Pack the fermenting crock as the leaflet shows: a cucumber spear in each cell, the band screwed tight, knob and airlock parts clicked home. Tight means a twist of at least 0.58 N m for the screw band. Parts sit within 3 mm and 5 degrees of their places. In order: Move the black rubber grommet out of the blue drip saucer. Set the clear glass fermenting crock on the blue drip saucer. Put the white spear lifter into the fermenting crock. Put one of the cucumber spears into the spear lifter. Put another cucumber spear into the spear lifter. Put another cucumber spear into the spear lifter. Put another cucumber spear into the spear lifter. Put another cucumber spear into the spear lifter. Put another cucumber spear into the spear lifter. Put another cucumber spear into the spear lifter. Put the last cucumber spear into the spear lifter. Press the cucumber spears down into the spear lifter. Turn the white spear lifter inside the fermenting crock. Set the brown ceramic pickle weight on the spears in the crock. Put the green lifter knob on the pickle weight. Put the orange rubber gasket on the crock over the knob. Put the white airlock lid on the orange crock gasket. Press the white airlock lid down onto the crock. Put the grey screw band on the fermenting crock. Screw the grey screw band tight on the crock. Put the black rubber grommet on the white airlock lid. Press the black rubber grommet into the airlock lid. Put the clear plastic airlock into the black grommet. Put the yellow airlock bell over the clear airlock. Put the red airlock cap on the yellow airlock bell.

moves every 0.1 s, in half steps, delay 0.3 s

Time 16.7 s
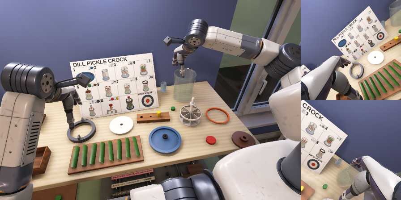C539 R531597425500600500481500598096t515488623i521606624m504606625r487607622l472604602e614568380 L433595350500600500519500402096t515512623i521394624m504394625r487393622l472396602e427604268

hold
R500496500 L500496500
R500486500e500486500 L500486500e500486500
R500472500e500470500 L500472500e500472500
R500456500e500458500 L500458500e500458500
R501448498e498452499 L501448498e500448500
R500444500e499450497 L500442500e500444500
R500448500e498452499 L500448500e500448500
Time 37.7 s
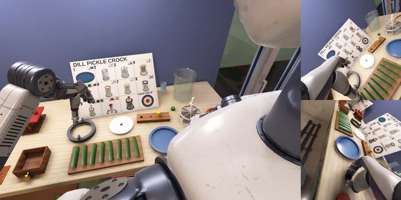C539 R548653368500600499405500532016t515530624i524561626m507559625r490542556l478542551e652589361 L438599356500600500484500401096t515512623i521394624m504394625r487393622l472396602e407591266

Rt500498500i500502500m500502500
Rt500496500i500504500m500504500
Rt500490500i500512499m500513500r500499502l500499501
Rm500512500r501497503l501498505
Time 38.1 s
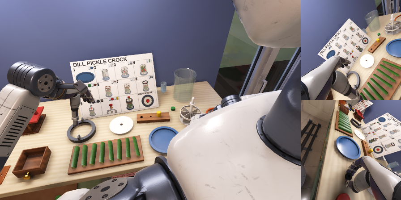C539 R548653368500600499405500533018t515528625i524562626m507560625r490542556l478542551e652589361 L438599356500600500484500401096t515512623i521394624m504394625r487393622l472396602e407591266

Rt500496500i500507500m500508500r500499506l500499503
Rr500499504l501499506
Rt500502500i499499500r500500503l501499504
Rr500500502
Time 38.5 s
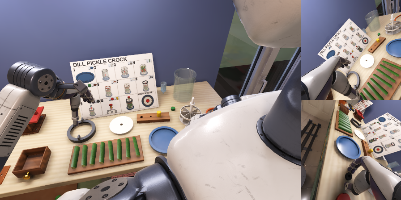C539 R548653368500600499405500533038t515520625i524573626m507572625r490540559l478540554e652589361 L438599356500600500484500401096t515512623i521394624m504394625r487393622l472396602e407591266

R500492500r500500502l500500502
R500480500r500500502l500500502
R498456508r500500502
R499430522500498500500r500500502
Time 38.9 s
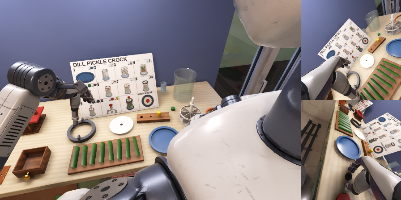C539 R548653368500600499405500533037t515521625i523572626m507573625r490540563l479539558e652589361 L438599356500600500484500401096t515512623i521394624m504394625r487393622l472396602e407591266

R499408539500494500500
R499394555500492500500
R496388565500490500500
R497386569500490500500
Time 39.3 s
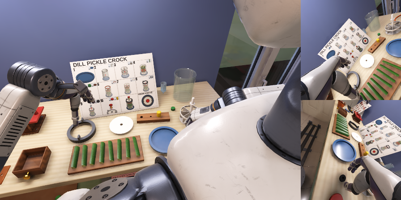C539 R548643371500600500405500532036t515521625i523572626m507573625r490540565l479539560e653586362 L438599356500600500484500401096t515512623i521394624m504394625r487393622l472396602e407591266

R497392578500490500500
R497402590500488500500
R495424604500488500500e464482537
R494448618498490500500
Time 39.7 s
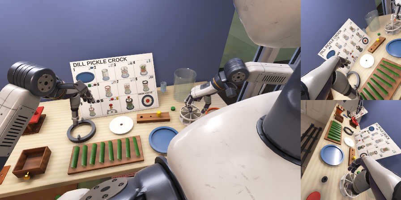C539 R547621384500600500403500526036t515521625i523572626m507573625r490540566l479539560e652578365 L438599356500600500484500401096t515512623i521394624m504394625r487393622l472396602e407591266

R493472628500490500500
R494490634500490500500
R494498634500490500500
R494502634500490500500
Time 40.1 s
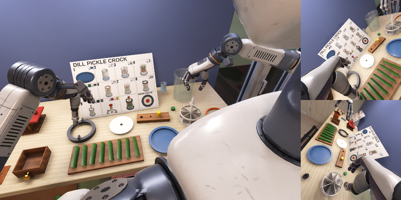C539 R546607405500600499402500518036t515521625i523572626m507573625r490540566l479539560e646574372 L438599356500600500484500401096t515512623i521394624m504394625r487393622l472396602e407591266

R495502629502490500500e422498543
R496504618502492500500e421494538
R497510588502494499500e436494527
R499522547e464502514
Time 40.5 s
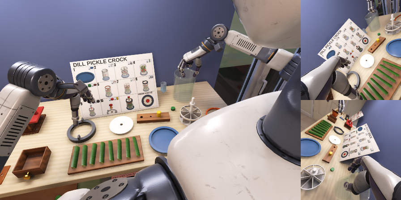C539 R545606431500600498401500511036t515521625i523572626m507573625r490540566l479539560e633576381 L438599356500600500484500401096t515512623i521394624m504394625r487393622l472396602e407591266

R500524516
hold
hold
hold
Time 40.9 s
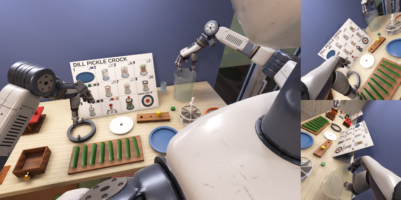C539 R544609446500600499400500507036t515521625i523572626m507573625r490540566l479539560e620576387 L438599356500600500484500401096t515512623i521394624m504394625r487393622l472396602e407591266

hold
Rt500498500i501503500
Rt500485501i501518499m500510500r500500506l500499501
Rt497466497i500536493m499528497r498508527l501499514
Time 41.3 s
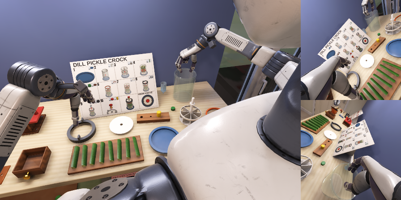C539 R545610446500600500400500507036t515521625i523572626m507573625r490540566l479539560e620576386 L438599356500600500484500401096t515512623i521394624m504394625r487393622l472396602e407591266

Rt498453488i497545487m498545490r496544547l497520540
Rt498459483i497537485m498542487r495581535l492562539
Rt501474484i498524487m498531485r495576513l489584509
Rt502489490r501550492l491565486
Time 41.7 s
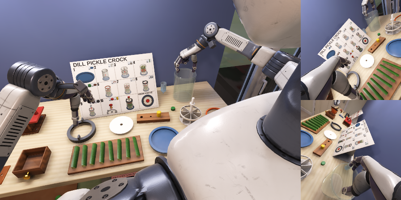C539 R545610446500600500400500507081t514499625i524598623m506591625r491542584l479537569e620576386 L438599356500600500484500401096t515512623i521394624m504394625r487393622l472396602e407591266

Rt502496495r503519491l498530480
Rr504509495
R500506500t500501501i500498501m500499500r503500501l503500499
R500514498t500505504i499496503m500498501
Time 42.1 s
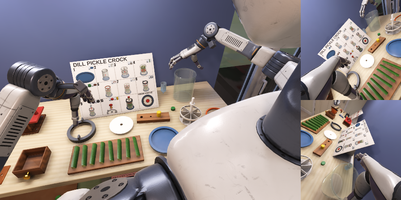C539 R545610446500600500400500507096t514465607i521629608m504629609r484625608l468620589e620576386 L438599356500600500484500401096t515512623i521394624m504394625r487393622l472396602e407591266

R502526499t500501501i500498501m500500501
R502536499t500504503i500497502m500499501
R500538500t500499500i500500501m500501500
R500534500t500504503i500497502m500499500
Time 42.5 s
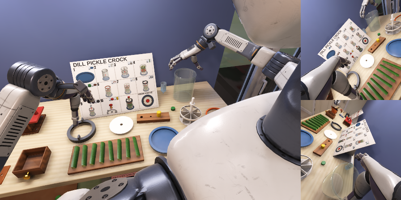C539 R545611446500600500400500507096t515466608i521627609m504629609r488628608l470622587e620577386 L438599356500600500484500401096t515512623i521394624m504394625r487393622l472396602e407591266

R500522500t500500501i500500501m500497503
Rt500503502i500498501m500498501
Rt500499499i500501499m500498502
Rl501499502
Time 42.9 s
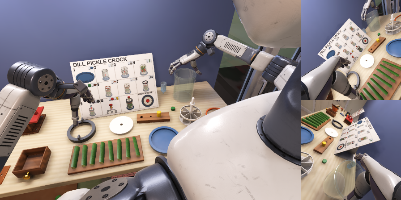C539 R545618446500600499400500507096t515468610i521625611m504629609r488627608l470622587e620580386 L438599356500600500484500401096t515512623i521394624m504394625r487393622l472396602e407591266

Rt500498499i500501499
Rt500502502i500496503m500496504r500495504
Rt500503503m500495504l501496504
Rt500504503i500496503m500495504r500495504l501495505
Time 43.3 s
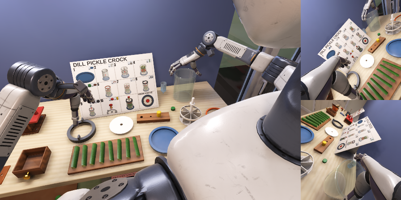C539 R545619446500600500400500507096t515468610i521626610m504626611r488627608l470622587e620581385 L438599356500600500484500401096t515512623i521394624m504394625r487393622l472396602e407591266

Rt500503502i500497503m500495504r500495504
Rt500502502i500497503m500495504r500495504l500496504
Rt500502501i500497503m500495503r500494504l500496504
Rt500496498i500495504m500494504r500494504l500495504
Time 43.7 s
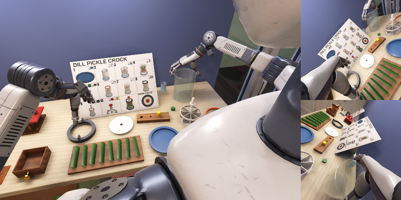C539 R545619446500600500400500507096t515471613i521621613m504621616r488622612l472617592e620580385 L438599356500600500484500401096t515512623i521394624m504394625r487393622l472396602e407591266

Ri500494504m500495504r500494503l500495504
Rt500496497i500494504m500495503r500494503l500496503
Ri500498501m500494503r500495503l500495503
Ri500497501m500498500r500495503l500495503
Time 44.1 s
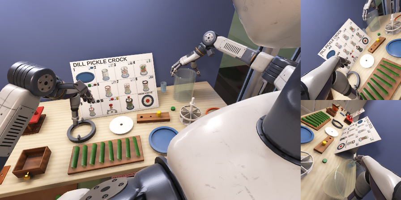C539 R545619446500600500400500507096t515470613i521616618m504614621r488614618l472611598e620580385 L438599356500600500484500401096t515512623i521394624m504394625r487393622l472396602e407591266

Rt500506504i500494502m500497500
Rt500514508i500490504m500495501
Rt501522510i500486505m500492502r500495501
Rt501521508i500486505m500492502r500495501
Rt501520506i499482506m500488503r500494501l500498502
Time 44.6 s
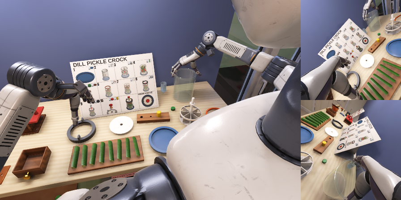C539 R544619446500600500400500507096t515472614i521613620m504611622r488609621l472605601e620580385 L438599356500600500484500401096t515512623i521394624m504394625r487393622l472396602e407591266

R502500500t500520505i499481506m500486503r500495501l501497502
R500492500i499479506
R495480495t498518504
R482462481t497517504
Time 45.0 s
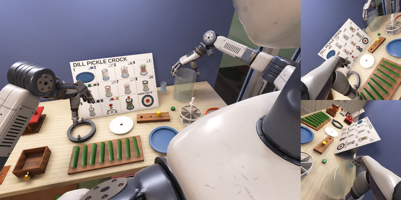C539 R545619446500600500400500507096t516481619i521612621m504610623r488607621l471605602e620580385 L438599356500600500484500401096t515512623i521394624m504394625r487393622l472396602e407591266

R466442463t495517504
R446422442r502491502
R435416429t495517504m501486502e497468505
R428414423501500502500e490468508
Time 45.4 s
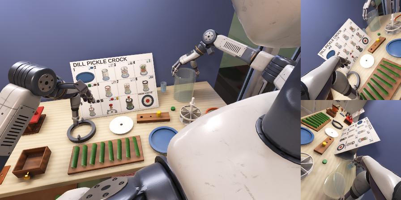C539 R544616445500600499400500507096t518482620i521611621m503610624r487607621l472602604e621580386 L438599356500600499484499401096t515512623i521394624m504394625r487393622l472396602e407591266

R426418422t494517504r502492502e481468510
R426418422e472466512
R429422419500500502500e468464513
R437438406e475476508
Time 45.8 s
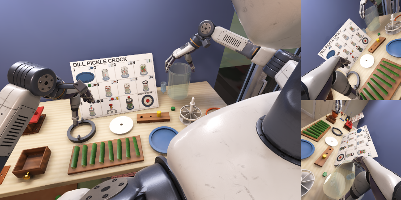C539 R532602432500600500400500507096t517480620i521611621m504610624r487606621l472602604e620574387 L438599356500600500484500401096t515512623i521394624m504394625r487393622l472396602e407591266

R444460392e482484506
R463496384500500502500e500498500
R480526382e516510496
R493546385t495517503m501487501r502492502e522520493
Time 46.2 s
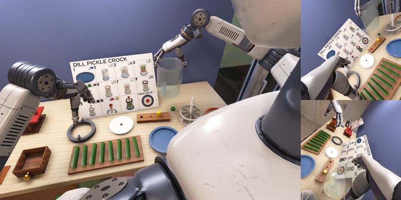C539 R518588416499600500400499507096t515480619i522610622m504610625r487607621l472602604e614568389 L438599356500600499484499401096t515512623i521394624m504394625r487393622l472396602e407591266

R499558386e516524494
R501560387e514526495
R500560389500500502500e507526496
R501554397t495514503i498479506m501486502
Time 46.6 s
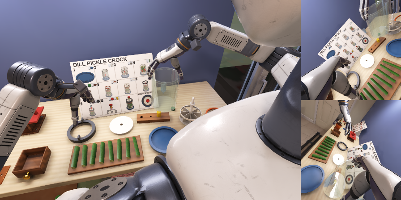C539 R512592393498600500400498507096t515480620i522610622m504610625r487607621l472602604e615570389 L438599356500600500484500401096t515512623i521394624m504394625r487393622l472396602e407591266

R501548412
R501536445
R502530476
R501516496
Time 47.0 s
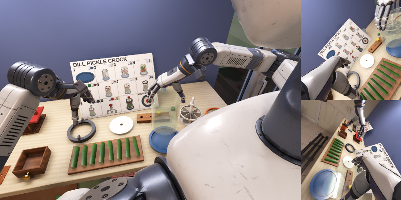C539 R513605371497600500400497508096t515481620i522611622m504610624r487607622l472602604e617575388 L438599356500600500484500401096t515512623i521394624m504394625r487393622l472396602e407591266

R500504500
hold
Rt495514503i497479505r503491502
hold
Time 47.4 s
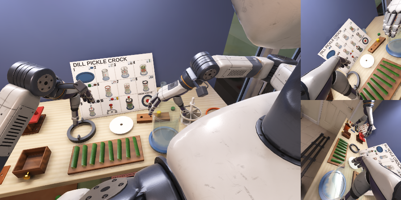C539 R513611364497600499400497508096t515480619i522611622m504609625r487606622l472602604e616579387 L438599356500600500484500401096t515512623i521394624m504394625r487393622l472396602e407591266

R500498500
R496504501498500500500
R496510501496500499500
R496514501
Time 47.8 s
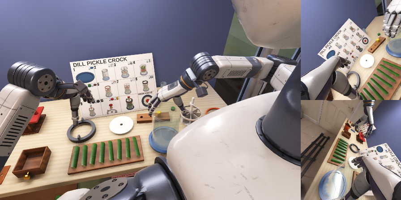C539 R513611364497600499400497508096t515480619i522610622m504609625r488606622l472602604e616579387 L438599356500600500484500401096t515512623i521394624m504394625r487393622l472396602e407591266

R498514500499500498500
R500512498
R500508498500500500500
Rt496514503
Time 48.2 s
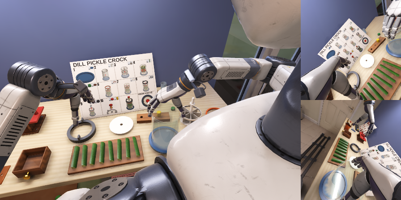C539 R512614365498600498400498508096t515480619i522610622m504609625r488606622l472602604e616581387 L438599356500600500484500401096t515512623i521394624m504394625r487393622l472396602e407591266

hold
hold
R500502500t501511503i497485504m500491501r502493502
Rt498503501i499495502m500497500r501498501
